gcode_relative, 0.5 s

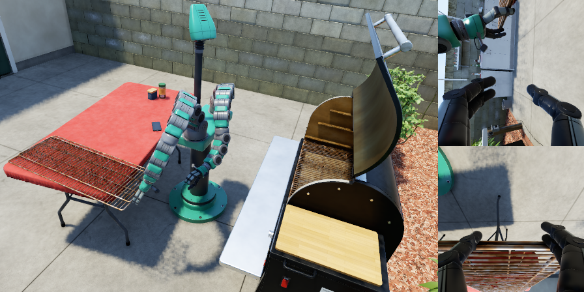R -2 -790 741, -40 -3 -91, 9 -100 0, 100, tips 0 -58 145, 12 58 147, -12 61 146. L 216 -605 771, -26 -91 -31, -1 33 -95, 52, tips 0 35 145, 12 -33 146, -12 -34 146. Camera 837 -1793 1974, -29 77 -56, 91 40 8

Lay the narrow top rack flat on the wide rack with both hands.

T1 G91 G1 X-62.0 Y5.9 Z12.4 A0.0 B0.0 C0.1 S101.0
T1 M100 (thumb) 0.0 -2.3 0.2
T1 M100 (middle) 0.0 -2.1 -0.1
T2 G91 G1 X0.7 Y0.2 Z0.0 A0.0 B0.0 C0.1 S52.3
